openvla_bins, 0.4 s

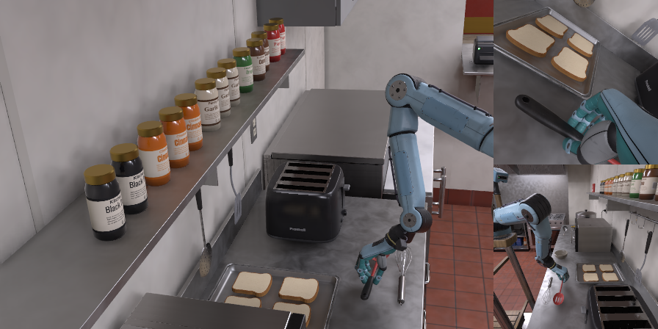R 376 349 1816, -1 95 32, -94 -12 32, 15, tips 16 32 124, 21 63 126, 4 62 125, -13 57 122, -28 59 109. Camera 1133, -6 -91 -41

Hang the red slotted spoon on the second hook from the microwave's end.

107 78 117 130 129 138 0 128 132 126 128 126 127 128 127 128 128 128 128 128 128 128
